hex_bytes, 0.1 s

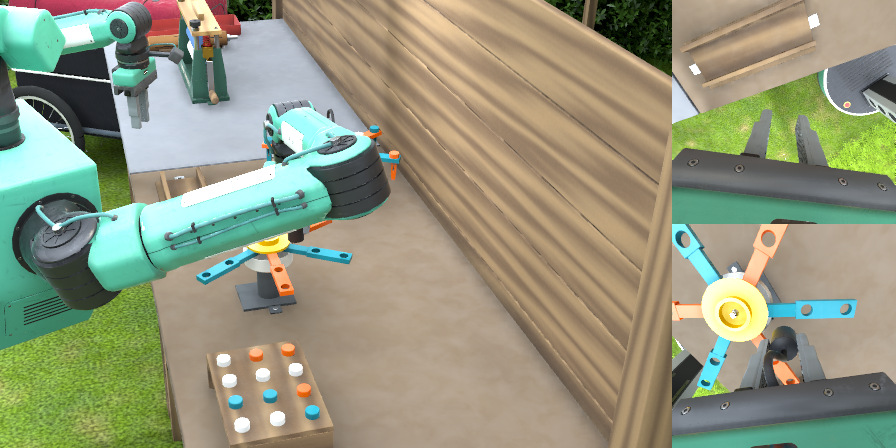R -69 857 1522, 1 100 0, 100 -1 -8, 29. L -408 782 1843, 1 100 0, -25 0 -97, 28. Base. Camera 1038, 0 49 87, 100 -1 0

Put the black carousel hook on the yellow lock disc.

898721802807816737FFF7FC7FD801800800800BF6800800800
